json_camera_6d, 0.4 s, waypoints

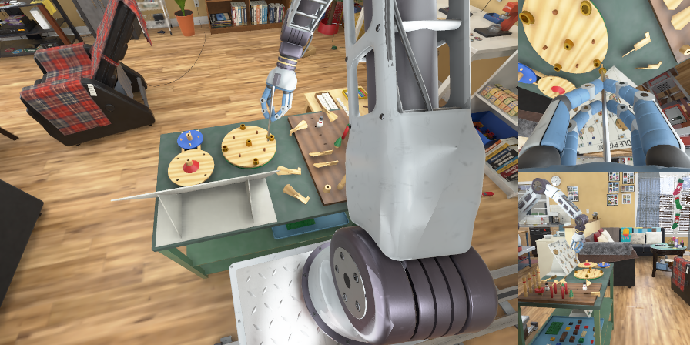R 49 -200 708, -22 80 56, 84 45 -31, 0, tips 18 -7 146, 18 6 146, -18 11 147, -18 -10 147. Base. Camera 703, 0 -57 -82
{"arm": {"position": [0.049, -0.200, 0.708], "rotation": [0.497, -0.399, 0.770, 0.839, 0.449, -0.309], "gripper": 0.000, "thumb": [0.018, -0.007, 0.146], "index": [0.018, 0.006, 0.146], "middle": [-0.018, 0.011, 0.147], "ring": [-0.018, -0.010, 0.147]}, "base": [0.000, 0.000, 0.000]}

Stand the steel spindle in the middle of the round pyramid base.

{"arm": {"position": [-0.021, -0.224, 0.779], "rotation": [0.804, -0.127, 0.580, 0.471, 0.731, -0.493], "gripper": 0.000, "thumb": [0.018, -0.006, 0.145], "index": [0.018, 0.004, 0.145], "middle": [-0.018, 0.004, 0.145], "ring": [-0.018, -0.003, 0.144]}, "base": [0.000, 0.000, 0.000]}
